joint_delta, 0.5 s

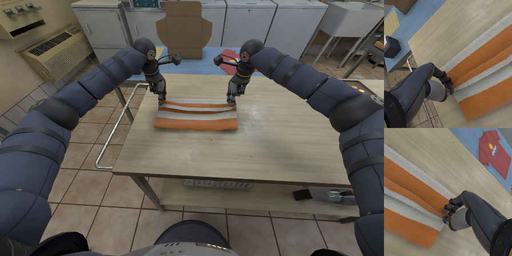R joints 85 27 -79 71 74 -87 43, 627 -144 924, -40 0 -91, 91 0 -40, 2, tips 15 37 123, 24 54 125, 4 53 124, -10 43 56, -22 42 51. L joints 78 28 -66 73 66 -94 39, 622 167 923, -41 0 -91, -91 0 41, 0, tips 16 -38 124, 22 -54 125, 7 -52 124, -10 -43 56, -22 -42 51. Torso joints 630. Base. Head 3 50. Camera 127 4 1337, 64 3 -77, 5 -100 0

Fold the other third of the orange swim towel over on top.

R486453497394513501441498t503526489i497488495m501489494r500500500l501499501 L496461492405504507452500t502473488i498515493m498510495r500500500l500500500 B500500500
